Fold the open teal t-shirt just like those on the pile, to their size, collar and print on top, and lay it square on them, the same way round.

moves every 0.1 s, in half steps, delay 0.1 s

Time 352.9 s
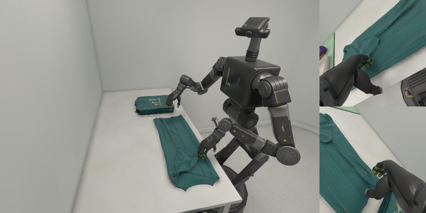C529 R525652531500600500415500448054t514512624i521581625m504582625r488582622l472584609e589639597 L572682444517598503597483519080t515501625i521406625m504406625r487406622l473406607e652644404

R506500482500492500500 L496480495500510503500r500501500
R509500471498488501500 L492466491500514506500t500496500i500503500m500502500
R511502464498484501500t501501500i500499500m500499500 L488460489501518507500t500498500i500502500l500501500
R518504453500480500500 L484454487499524508500t500496500i500502500r500501500
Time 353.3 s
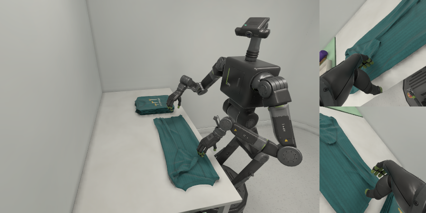C529 R526652527500600500418500443054t515512624i521581625m504582625r488582622l472583609e588640596 L571678443514599502598486513077t515499625i521408625m504407625r487406622l473406607e651642400

R521504445500478500500 L481452484499528508500t500491500i500505500m500504500r500502500
R529504436500474500500 L476458481499532508500t500499500i500501500m500501500
R534506429499472498500r500499500 L469466479501534507500t500501500i500501500m500502500r500502500l499499500
R538506422499470498500 L460474479502536506500r500502500
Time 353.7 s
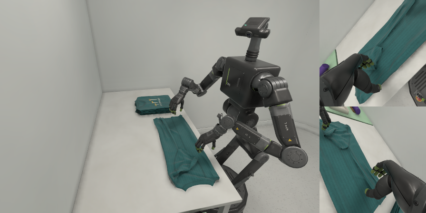C529 R532653515500600500429500430053t515513624i521581625m504581625r488582622l472583609e586641591 L566669439509600499599491492069t515494625i521411625m504410625r487408622l473410609e648636392

R542508417500470500500 L454478477502536506500t500499500i500502500m500502500r500502500l499500500
R546506416500470500500 L449480475502534506500t500495500m500501500r500502500
R550506414500470500500 L447482475501534504500t500499500i500502500m500502500r500502500l500501500
R550506414499470498500 L445484476501534504500t500497500i500503500r500503500
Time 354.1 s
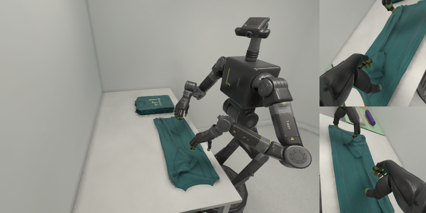C529 R540654499500600500444500417053t515513624i521581625m504581625r488581622l472583609e582644582 L557665435505600498595495468067t515493625i521412625m504411625r487411622l472410609e642629384

R552508413499470498500 L445486476501536504500t500490500i500506500m500504500r500503500l500502500
R552506416498472501500e494514434 L446488478503534503500t500499500i500501500m500501500
R552508416498472501500 L446490480503534503500t500493500i500505500m500503500r500502500l500502500
R550508417497472500500 L450492485503534503500t500503500i500499500
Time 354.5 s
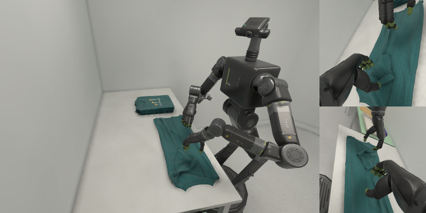C529 R551656481500600500462500407053t515513624i521581625m504581625r488581622l472583609e579646570 L546663430502600499584497446059t515488625i521416625m504414625r488414622l472412609e633624380

R550508417499472498500e471492448 L454494487503536503500t500502500i500501500r500502500l500501500
R548510421500472500500e467486449 L460498490503536503500i500499500m500501500l500501500
R545512424500472500500 L462500493503536503500t500500499i500501500m500502500r500502500l500502500
R545514424499474498500 L466502495503538503500t500496500i500502500m500501500
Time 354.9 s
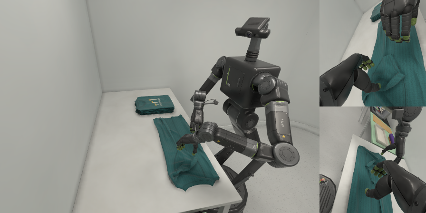C529 R561658464500600501481501402053t515513624i521581625m504581625r488581622l472583609e575646558 L537662427500600500569500427058t515490625i521417625m504416625r488416622l473414609e624623380

R545512424497474500500 L468502493503536503500t500499500m500502500r500502500
R544514428498474501500 L471506494503536503500t500497500i500502500
R542514429498474501500 L470508496503536503500t500500499i500501500m500502500r500502500l500501500
R539516432499476498500e483480446 L473508497503534503500t500500499m500501500
